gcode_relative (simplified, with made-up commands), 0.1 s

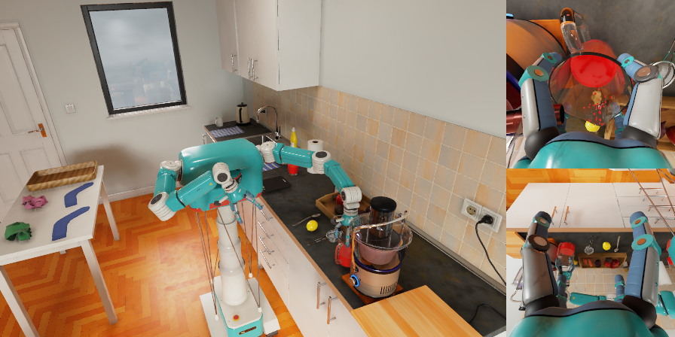R 432 -6 312, 1 43 -90, -70 65 31, 126, tips 0 -73 123, 72 0 123, 0 72 123, -72 0 123. L 608 416 136, 10 -2 -100, -71 -70 -6, 101, tips 0 56 124, 58 0 124, 0 -58 123, -59 0 124. Base. Camera 1537 -354 1046, -85 30 -43, 36 93 -6

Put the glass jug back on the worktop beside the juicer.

T1 G91 G1 X0.3 Y0.0 Z-0.1
T2 G91 G1 X0.0 Y0.0 Z0.0 A0.1 B-0.1 C0.0 S86.3
